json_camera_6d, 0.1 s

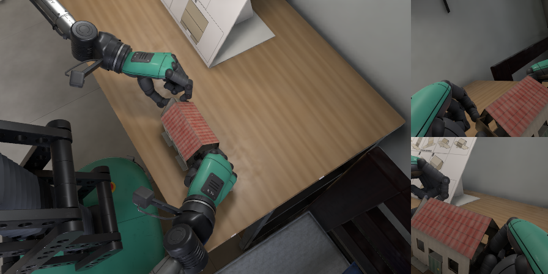R -11 42 694, -20 -23 95, 65 -76 -5, 0, tips 21 42 81, 18 41 122, 6 43 74, -10 40 66, -22 39 60. L -52 -69 696, 51 67 55, -84 24 49, 6, tips 18 -32 106, 18 -62 108, 7 -44 74, -10 -40 66, -22 -39 59. Base. Camera 659, -3 -42 -91
{"right": {"position": [-0.011, 0.042, 0.694], "rotation": [-0.733, -0.613, -0.296, 0.652, -0.757, -0.045], "gripper": 0.000, "thumb": [0.021, 0.042, 0.081], "index": [0.018, 0.041, 0.122], "middle": [0.006, 0.043, 0.074], "ring": [-0.010, 0.040, 0.066], "little": [-0.022, 0.039, 0.060]}, "left": {"position": [-0.052, -0.069, 0.696], "rotation": [-0.193, 0.704, -0.683, -0.840, 0.241, 0.485], "gripper": 0.006, "thumb": [0.018, -0.032, 0.106], "index": [0.018, -0.062, 0.108], "middle": [0.007, -0.044, 0.074], "ring": [-0.010, -0.040, 0.066], "little": [-0.022, -0.039, 0.059]}, "base": [0.000, 0.000, 0.000]}

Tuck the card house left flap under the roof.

{"right": {"position": [-0.010, 0.045, 0.702], "rotation": [-0.732, -0.616, -0.292, 0.652, -0.757, -0.039], "gripper": 0.000, "thumb": [0.021, 0.044, 0.081], "index": [0.016, 0.050, 0.125], "middle": [0.006, 0.043, 0.074], "ring": [-0.010, 0.040, 0.067], "little": [-0.022, 0.039, 0.060]}, "left": {"position": [-0.051, -0.069, 0.696], "rotation": [-0.192, 0.704, -0.684, -0.841, 0.241, 0.484], "gripper": 0.005, "thumb": [0.018, -0.032, 0.106], "index": [0.017, -0.062, 0.108], "middle": [0.007, -0.043, 0.073], "ring": [-0.010, -0.040, 0.065], "little": [-0.021, -0.040, 0.059]}, "base": [0.000, 0.000, 0.000]}
